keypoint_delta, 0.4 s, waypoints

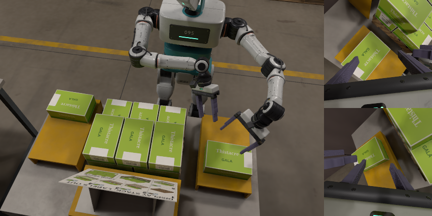R 235 1027 657, 18 83 -53, -62 52 59, 77. L 336 1027 535, -37 93 2, -61 -25 75, 126. Base. Camera 2068, 1 82 57, 100 -1 0

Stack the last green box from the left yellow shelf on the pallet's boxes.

R490514425561490539515486459 L551509493468501410547499510 B500500500
